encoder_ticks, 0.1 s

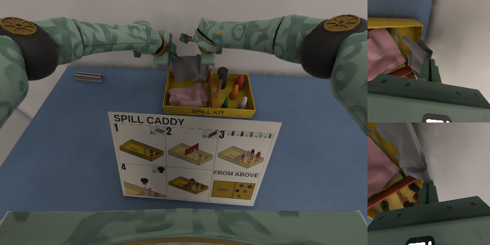R joints 92 5 -115 53 -136 65 -35, 696 -103 178, 62 -16 -77, 77 -5 64, 3. L joints 92 8 -120 51 102 -27 -46, 703 38 172, 59 -36 -72, 76 -6 65, 4. Torso joints 423. Base. Head 0 57. Camera 110 0 596, 54 0 -84, 0 -100 0
3096,2109,744,2653,500,2785,1648,3,3096,2141,687,2626,3214,1739,1530,4,423,0,0,2048,2047,2699

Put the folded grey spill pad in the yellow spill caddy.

3096,2112,735,2679,497,2806,1660,5,3091,2157,682,2660,3202,1747,1546,5,423,0,0,2048,2047,2699
